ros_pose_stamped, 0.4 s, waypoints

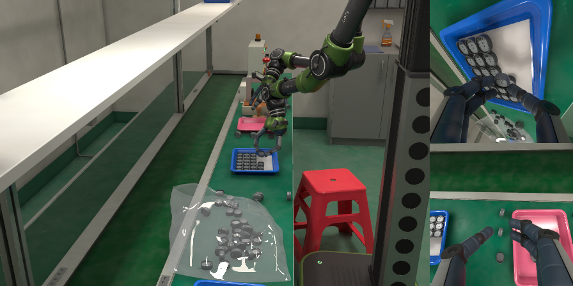R 469 -353 151, 52 8 -85, 14 -99 0, 26, tips 0 -22 145, 12 21 147, -12 21 147. L 409 -56 54, 43 33 -84, -90 28 -35, 19, tips 0 19 145, 12 -20 146, -12 -14 145. Base. Camera 304 1668 749, 16 -92 -36, -99 -16 -2
right_pose: {position: {x: 0.4685, y: -0.3530, z: 0.1514}, orientation: {x: -0.960, y: -0.067, z: -0.272, w: 0.020}}
right_gripper: {position: 0.0259}
right_thumb: {thumb_x: 0.0000, thumb_y: -0.0221, thumb_z: 0.1452}
right_index: {index_x: 0.0115, index_y: 0.0208, index_z: 0.1466}
right_middle: {middle_x: -0.0115, middle_y: 0.0208, middle_z: 0.1466}
left_pose: {position: {x: 0.4086, y: -0.0557, z: 0.0539}, orientation: {x: -0.601, y: 0.748, z: -0.005, w: 0.282}}
left_gripper: {position: 0.0190}
left_thumb: {thumb_x: 0.0000, thumb_y: 0.0195, thumb_z: 0.1449}
left_index: {index_x: 0.0115, index_y: -0.0197, index_z: 0.1460}
left_middle: {middle_x: -0.0115, middle_y: -0.0136, middle_z: 0.1446}
base: {forward: 0.0000, left: 0.0000, turn_left: 0.000}

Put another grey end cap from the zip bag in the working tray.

right_pose: {position: {x: 0.4684, y: -0.3530, z: 0.1515}, orientation: {x: -0.960, y: -0.067, z: -0.272, w: 0.020}}
right_gripper: {position: 0.0265}
right_thumb: {thumb_x: 0.0000, thumb_y: -0.0224, thumb_z: 0.1453}
right_index: {index_x: 0.0115, index_y: 0.0205, index_z: 0.1462}
right_middle: {middle_x: -0.0115, middle_y: 0.0205, middle_z: 0.1462}
left_pose: {position: {x: 0.4103, y: -0.0557, z: 0.0329}, orientation: {x: -0.602, y: 0.741, z: 0.008, w: 0.298}}
left_gripper: {position: 0.0037}
left_thumb: {thumb_x: 0.0000, thumb_y: 0.0133, thumb_z: 0.1426}
left_index: {index_x: 0.0115, index_y: -0.0098, index_z: 0.1427}
left_middle: {middle_x: -0.0115, middle_y: -0.0135, middle_z: 0.1447}
